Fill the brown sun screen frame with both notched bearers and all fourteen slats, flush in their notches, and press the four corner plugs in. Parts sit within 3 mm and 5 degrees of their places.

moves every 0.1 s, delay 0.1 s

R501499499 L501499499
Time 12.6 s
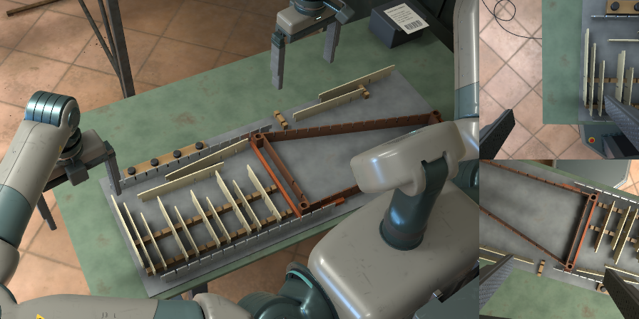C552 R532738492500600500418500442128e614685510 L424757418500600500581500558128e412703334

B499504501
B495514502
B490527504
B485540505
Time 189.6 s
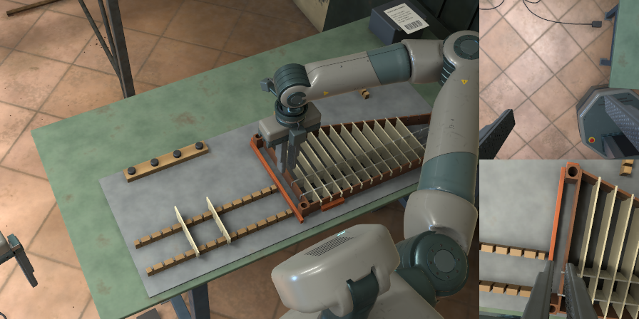C552 R523794470501600500590499544016e610715476 L393757367500600500578500562128e385702283

R431500465e421486509
R431499465
R431499465
R432499464
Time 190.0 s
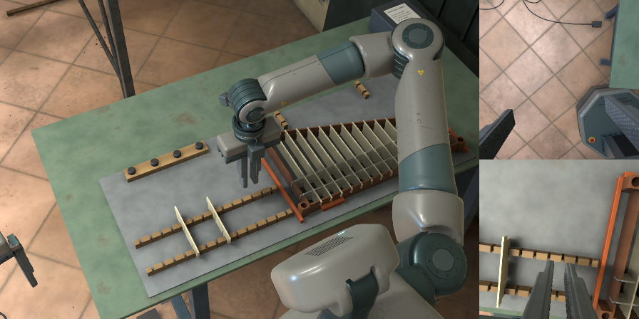C552 R504794460501600500590500544016e585710479 L393757367500600500578500562128e385702283

R432500465
R434501466
R437504468e429500486
R446509472
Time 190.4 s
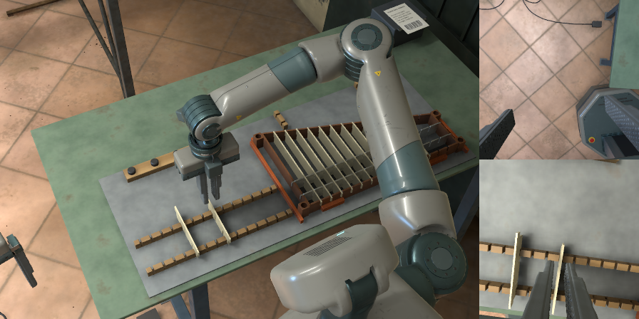C552 R480794448501600500590500544016e560708477 L392757367500600500578500562128e385702283

R459516478
R474517486
R487512493
hold
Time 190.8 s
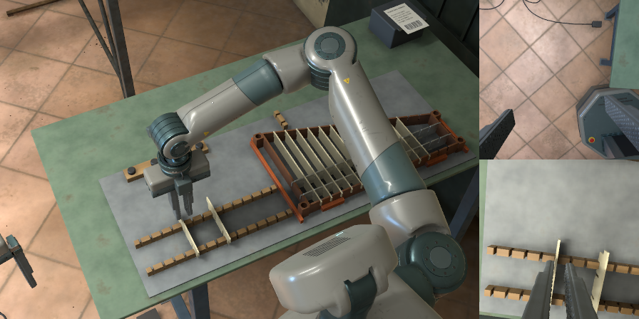C552 R466799441501600500590500544016e543710473 L392757367500600500578500562128e385702283

hold
hold
hold
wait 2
R503500501
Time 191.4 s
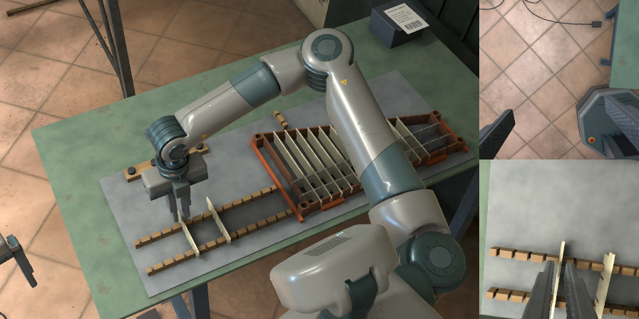C552 R465799440500600500590500544016e542711473 L392757367500600500578500562128e385702283

hold
hold
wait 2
R501504500
R501508499
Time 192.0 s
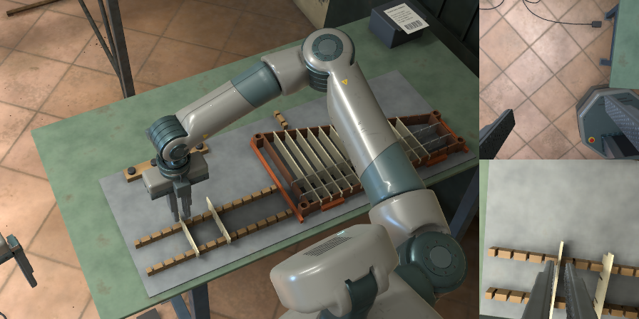C552 R466800441500600500590500544016e542711473 L392757367500600500578500562128e385702283

R501515499
R501518500
R502516500
R502511500
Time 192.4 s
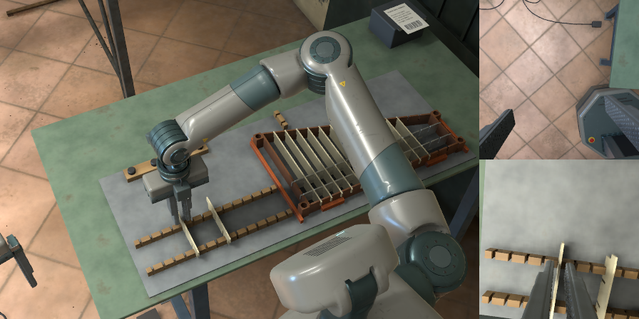C552 R466804441500600499590500544016e541713473 L392757367500600500578500562128e385702283

hold
R501502499
hold
R501500500500500500484
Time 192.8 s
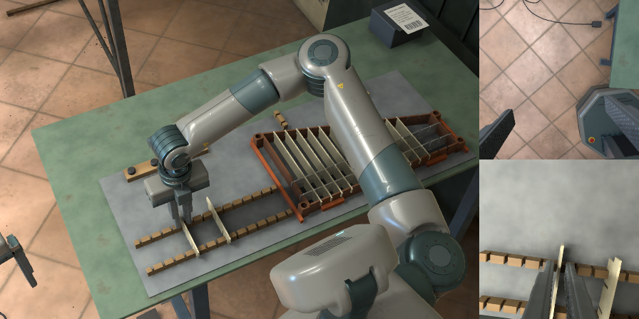C552 R466807441500600500590500544016e541715474 L392757367500600500578500562128e385702283

hold
hold
hold
R501498500
R501493500
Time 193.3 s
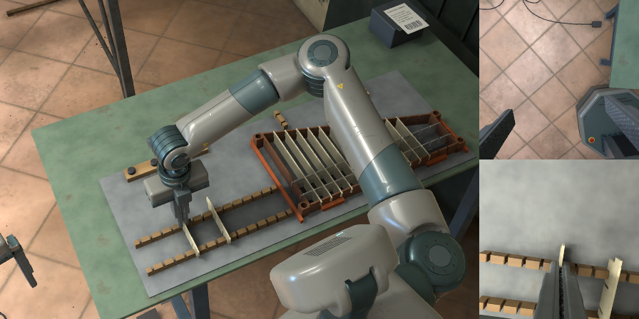C552 R466807441500600500590500544002e541715474 L392757367500600500578500562128e385702283

R501484500
R501471499
R504460500
R515457506
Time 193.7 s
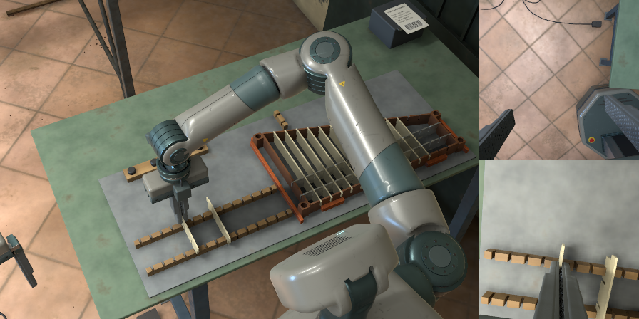C552 R466801441500600500590500544002e542713473 L392757367500600500578500562128e385702283

R529459513
R545471521e549484509
R556482527
R563491529
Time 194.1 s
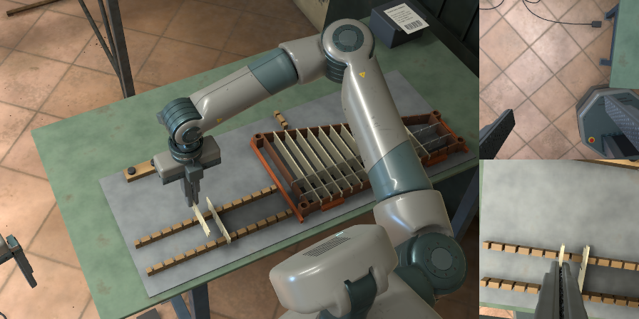C552 R474790445499600500590501544002e551707474 L392757367500600500578500562128e385702283

R566496530
R567498530
R567499531e571507503
R567500531
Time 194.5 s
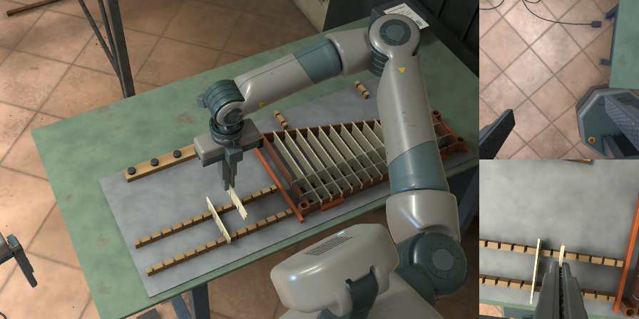C552 R494788455499600500590501544002e573707478 L392757367500600500578500562128e385702283

R567499531
R567499531
R567499531
R567500531e568517486
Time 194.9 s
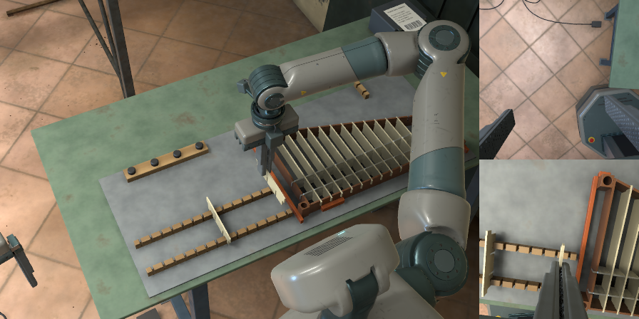C552 R515788466499600500590501544002e597710478 L393757367500600500578500562128e385702283

R566500531e567516482
R566499531
R566499530
R566499530
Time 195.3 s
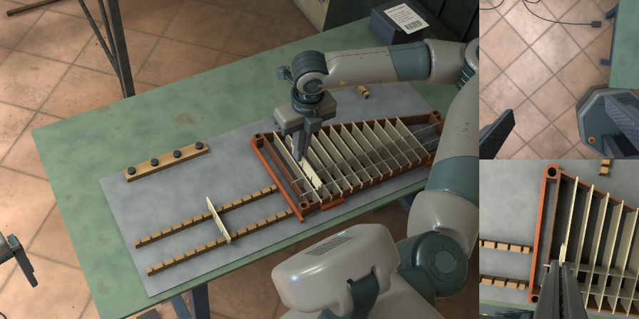C552 R536788476499600500590501544002e619716473 L393757367500600500578500562128e385702283

R566499530
R566500531
R566499531
R566499531
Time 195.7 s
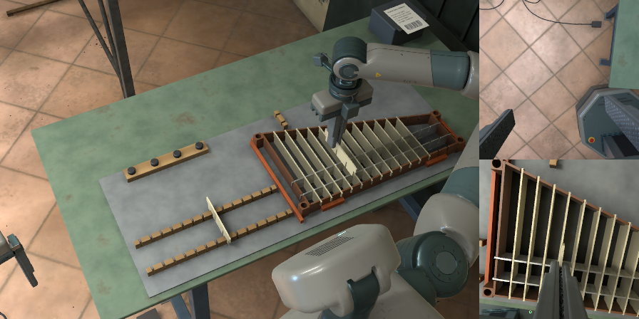C552 R556789486499600499590501544002e637723464 L393757367500600500578500562128e385702283

R567499531
R567499531
R566499530
R566499531
